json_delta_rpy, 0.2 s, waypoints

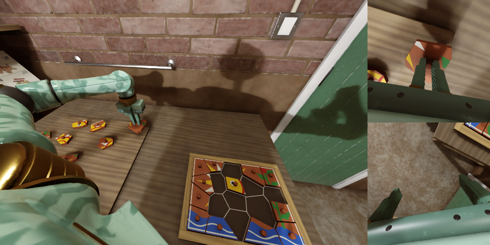R 402 -364 1000, 1 1 -100, 42 91 1, 110. L 400 517 875, 1 -1 -100, 54 -84 1, 13. Base. Head 37 42. Camera 173 51 1285, 59 45 -67, 60 -80 0

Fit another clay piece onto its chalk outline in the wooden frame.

{"right": {"position": {"x": 0.3, "y": -0.5, "z": -0.4}}, "left": {"position": {"x": 1.4, "y": -46.5, "z": 14.9}, "rotation": {"roll": -0.2, "pitch": 0.3, "yaw": 0.5}, "grip": 0.00}}
